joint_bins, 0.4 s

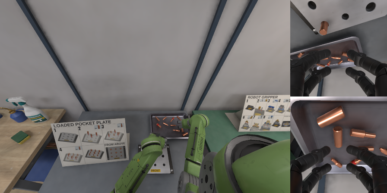R joints 38 -17 36 93 44 -104 -81, 458 -428 60, 45 -10 -89, 22 98 0, 27, tips 18 -21 146, 18 22 147, -18 22 147, -18 -22 147. L joints -58 -10 31 101 23 -107 -40, 375 -183 130, 45 -36 -82, 63 78 0, 27, tips 18 22 146, 18 -22 146, -18 -21 147, -18 21 147. Torso joints 788. Base. Camera 110 -23 780, 70 -19 -68, -27 -96 0

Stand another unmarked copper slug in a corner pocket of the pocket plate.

128 128 127 127 128 130 126 54 128 128 128 128 128 128 128 127 128 128 129 128 119 117 128 136 120 128 139 55 128 128 128 128 128 128 128 128 128 128 128 128 128 128 128 128
